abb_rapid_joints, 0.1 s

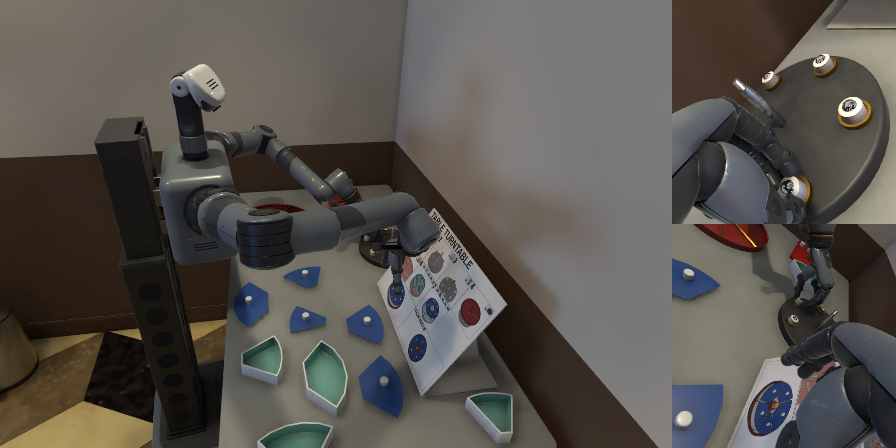R joints 96 100 -98 111 138 -60 -63, 493 -307 179, -1 -1 -100, 21 98 -1, 96, tips 17 -13 122, 29 106 123, 6 107 125, -18 107 121. L joints 58 63 -78 114 41 -45 54, 583 96 41, 3 -2 -100, -88 48 -3, 13, tips 16 -32 124, 25 -63 125, 6 -60 125, -14 -43 56. Torso joints 567. Base. Camera 81 -1093 841, 27 82 -51, 95 -30 2
T_ROB_R: MoveAbsJ [96.1,100.3,-98.0,111.0,138.2,-59.9,-63.0], vmax, fine, tool0;
T_ROB_R: g_MoveTo 96.0;
T_ROB_R: Set_thumb [16.9,-12.7,121.9];
T_ROB_R: Set_index [29.1,106.0,123.5];
T_ROB_R: Set_middle [5.6,107.0,124.6];
T_ROB_R: Set_ring [-18.0,106.8,121.1];
T_ROB_L: MoveAbsJ [58.2,63.1,-77.6,114.4,40.6,-44.9,54.0], vmax, fine, tool0;
T_ROB_L: g_MoveTo 12.9;
T_ROB_L: Set_thumb [16.5,-31.9,123.5];
T_ROB_L: Set_index [24.9,-62.7,124.9];
T_ROB_L: Set_middle [5.6,-60.0,124.6];
T_ROB_L: Set_ring [-13.5,-42.5,56.2];
Set_torso [566.9];
Set_base [0.0,0.0,0.0];

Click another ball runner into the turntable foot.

T_ROB_R: MoveAbsJ [96.1,100.3,-98.0,111.1,138.2,-59.8,-63.0], vmax, fine, tool0;
T_ROB_R: Set_index [29.1,105.9,123.5];
T_ROB_L: MoveAbsJ [58.1,63.2,-77.6,114.5,40.6,-44.9,54.0], vmax, fine, tool0;
T_ROB_L: g_MoveTo 11.1;
T_ROB_L: Set_thumb [16.5,-30.9,123.5];
T_ROB_L: Set_index [24.9,-63.8,124.9];
T_ROB_L: Set_middle [5.6,-61.0,124.6];
T_ROB_L: Set_ring [-13.4,-42.4,56.3];
